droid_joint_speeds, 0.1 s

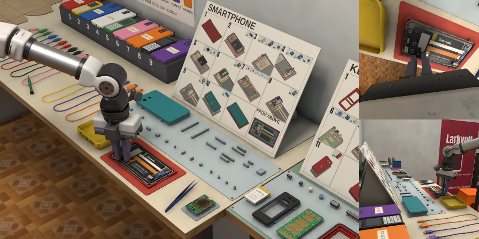R joints -51 104 106 120 86 68 98, 660 -48 26, 2 -1 -100, 26 -97 2, 13. Torso joints 618. Camera -232 -897 949, 67 49 -56, 57 -82 -5

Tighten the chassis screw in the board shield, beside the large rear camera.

[0.12, 0.04, 0.07, -0.07, 0.00, -0.03, -1.88, 0.91, 0.000]
